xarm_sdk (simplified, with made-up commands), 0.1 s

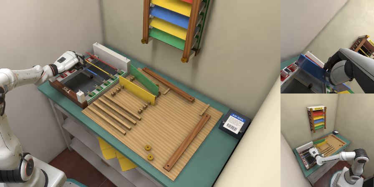R 708 128 149, 61 -21 -76, 75 -15 65, 0, tips 20 56 176, 33 76 178, 8 76 178, -14 61 79, -31 60 72. Base. Camera -129 -638 1034, 64 28 -72, 42 -91 2
arm.set_servo_cartesian([708.3, 127.6, 148.7, 139.7, 3.8, 75.3])
arm.set_gripper_position(0)
arm.move_thumb(20.5, 56.1, 176.4)
arm.move_index(33.4, 76.1, 177.5)
arm.move_middle(7.9, 76.3, 177.9)
arm.move_ring(-14.0, 61.1, 78.9)
arm.move_little(-31.1, 59.7, 71.9)
base.move(0.0, 0.0, 0.0)

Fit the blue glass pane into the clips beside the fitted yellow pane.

arm.set_servo_cartesian([708.0, 132.2, 149.7, 140.7, 3.8, 75.9])
arm.move_thumb(24.9, 92.1, 160.5)
arm.move_index(29.5, 59.1, 169.8)
arm.move_middle(7.2, 59.1, 169.0)
arm.move_ring(-14.2, 61.5, 78.6)
arm.move_little(-30.4, 58.9, 72.3)
base.move(-0.1, 0.1, 0.0)
